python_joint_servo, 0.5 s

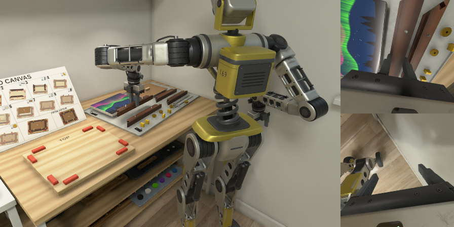R joints -52 12 5 135 0 -85 0, 113 -307 -15, -1 -20 -98, 11 -97 20, 110. L joints 76 57 -101 94 79 -68 166, 439 307 68, 0 0 -100, -81 -59 -1, 30. Torso joints 484. Base. Camera -756 550 637, 83 -32 -46, -34 -94 4
right.servo_j([-0.910, 0.205, 0.092, 2.358, -0.001, -1.484, -0.004])
right.gripper.move(0.110)
left.servo_j([1.318, 0.995, -1.762, 1.644, 1.387, -1.181, 2.898])
left.gripper.move(0.030)
torso.move(0.484)
base.move(0.000, 0.000, 0.000)

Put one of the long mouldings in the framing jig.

right.servo_j([-0.910, 0.205, 0.092, 2.358, -0.001, -1.483, -0.004])
left.servo_j([1.325, 1.395, -1.748, 1.995, 1.350, -1.212, 2.806])
left.gripper.move(0.000)
